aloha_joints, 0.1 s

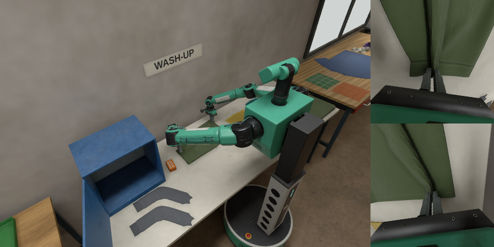R joints 71 5 -105 39 -83 73 -57, 699 -86 31, -17 1 -98, 98 1 -17, 4. L joints 74 40 -111 68 -80 74 -64, 584 355 30, -34 0 -94, -94 0 34, 8. Torso joints 768. Base. Camera -445 911 1326, 65 -40 -65, -58 -81 -8
[1.290, 0.697, -1.936, 1.186, -1.403, 1.290, -1.109, 0.07, 1.244, 0.095, -1.835, 0.680, -1.444, 1.270, -0.997, 0.04, 0.768, 0.000, 0.000, 0.000]

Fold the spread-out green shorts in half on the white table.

[1.291, 0.693, -1.934, 1.177, -1.400, 1.294, -1.115, 0.40, 1.244, 0.088, -1.833, 0.665, -1.441, 1.275, -1.006, 0.13, 0.768, 0.000, 0.000, 0.000]
